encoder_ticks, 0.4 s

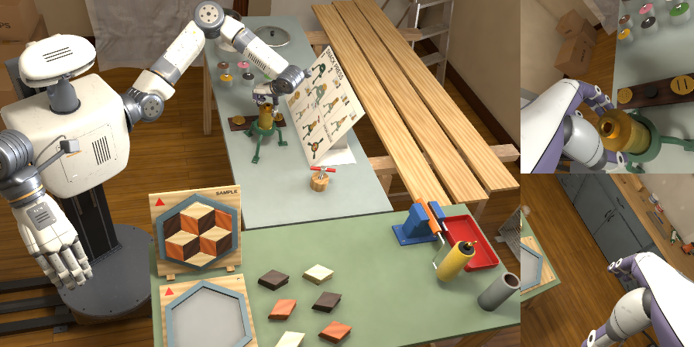R joints 133 42 -87 85 -86 97 -136, 538 -219 1281, 0 0 -100, 100 0 0, 96, tips 15 -12 123, 21 106 124, 4 106 125, -13 107 122, -28 104 102. L joints 16 124 -39 97 111 -105 162, 219 632 999, 0 0 -100, 100 -6 0, 59, tips 14 -4 125, 24 -78 126, 6 -78 126, -10 -40 66, -21 -39 59. Torso joints 615. Base. Camera 1053 -301 2032, -44 50 -75, 68 73 9
3557,2528,1060,3020,1066,3155,497,96,15,-12,123,21,106,124,4,106,125,-13,107,122,-28,104,102,2232,3459,1607,3148,3307,848,3886,59,14,-4,125,24,-78,126,6,-78,126,-10,-40,66,-21,-39,59,615,0,0,2048

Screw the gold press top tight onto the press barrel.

3557,2528,1060,3022,1066,3155,498,96,15,-12,123,21,106,124,4,106,125,-13,107,122,-28,104,102,2272,3526,1563,3279,3178,977,3667,38,16,-26,123,23,-68,124,6,-65,123,-10,-40,63,-20,-40,56,616,0,0,2048
